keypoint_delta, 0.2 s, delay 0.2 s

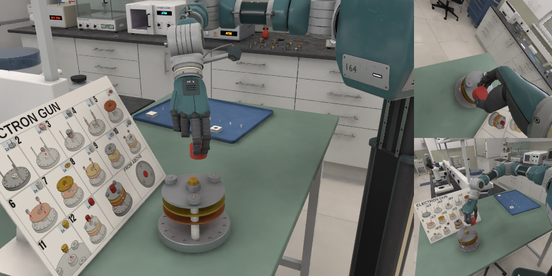R -19 349 744, 1 100 0, 11 0 -99, 28, tips 16 24 124, 24 66 126, 6 68 125, -10 42 56, -22 42 51. Base. Camera 523, 0 41 91, 100 1 0

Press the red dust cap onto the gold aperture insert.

R489512445500501483495500512t501522494i498488497m500490497r500500500l500500500
